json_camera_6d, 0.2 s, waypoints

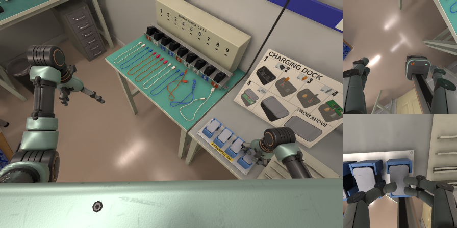R 367 193 776, 1 48 88, 71 61 -35, 12, tips 0 -14 127, 12 14 129, -12 15 128. L -367 -55 705, 0 48 88, 100 -1 1, 126, tips 0 75 145, 12 -74 147, -12 -74 147. Base. Camera 1645, 0 -47 -88
{"right": {"position": [0.367, 0.193, 0.776], "rotation": [0.705, -0.626, 0.333, 0.709, 0.613, -0.349], "gripper": 0.012, "thumb": [0.000, -0.014, 0.127], "index": [0.012, 0.014, 0.129], "middle": [-0.012, 0.015, 0.128]}, "left": {"position": [-0.367, -0.055, 0.705], "rotation": [-0.014, -0.880, 0.476, 1.000, -0.013, 0.006], "gripper": 0.126, "thumb": [0.000, 0.075, 0.145], "index": [0.012, -0.074, 0.147], "middle": [-0.012, -0.074, 0.147]}, "base": [0.000, 0.000, 0.000]}

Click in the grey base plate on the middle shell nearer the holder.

{"right": {"position": [0.366, 0.192, 0.775], "rotation": [0.705, -0.626, 0.332, 0.709, 0.613, -0.349], "gripper": 0.024, "thumb": [0.000, -0.021, 0.130], "index": [0.012, 0.020, 0.131], "middle": [-0.012, 0.020, 0.131]}, "left": {"position": [-0.368, -0.054, 0.705], "rotation": [-0.015, -0.879, 0.476, 1.000, -0.014, 0.006], "gripper": 0.126, "thumb": [0.000, 0.075, 0.145], "index": [0.012, -0.074, 0.147], "middle": [-0.012, -0.074, 0.147]}, "base": [0.000, 0.000, 0.000]}
